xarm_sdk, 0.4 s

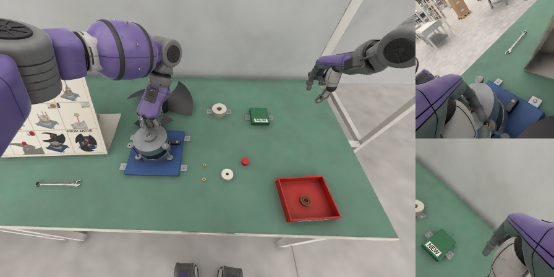R 530 -268 202, 0 0 -100, 97 23 0, 22, tips 15 21 124, 15 73 126, 7 43 74, -10 40 66. L 473 207 92, 6 4 -100, 94 -33 5, 1, tips 17 -33 107, 19 -55 108, 7 -44 65, -10 -42 57. Base. Head 4 55. Camera 114 5 538, 57 4 -82, 8 -100 0
right.set_servo_cartesian([530.1, -267.8, 202.3, -180.0, 0.2, 103.2])
right.set_gripper_position(199)
right.move_thumb(14.8, 20.7, 124.4)
right.move_index(15.1, 73.1, 125.7)
right.move_middle(6.7, 43.3, 73.9)
right.move_ring(-9.8, 39.9, 65.8)
left.set_servo_cartesian([472.8, 207.1, 92.4, 177.2, -3.1, 70.7])
left.set_gripper_position(10)
left.move_thumb(17.1, -33.5, 106.6)
left.move_index(19.3, -55.0, 107.7)
left.move_middle(6.5, -44.3, 64.8)
left.move_ring(-9.9, -42.2, 57.2)
base.move(0.0, 0.0, 0.0)
head.move(4.3, 55.1)

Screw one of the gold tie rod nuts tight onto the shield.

right.set_servo_cartesian([530.2, -267.7, 202.4, -180.0, 0.2, 103.2])
right.move_thumb(14.9, 20.5, 124.4)
right.move_index(15.1, 72.2, 125.7)
right.move_middle(6.6, 44.0, 73.3)
right.move_ring(-9.8, 39.9, 65.9)
left.set_servo_cartesian([475.7, 206.5, 91.8, 177.0, -2.8, 117.1])
left.set_gripper_position(55)
left.move_thumb(17.1, -31.5, 106.6)
left.move_index(18.2, -61.4, 107.7)
left.move_middle(6.5, -43.8, 70.6)
left.move_ring(-9.9, -41.1, 62.4)
base.move(0.0, -0.1, 0.0)
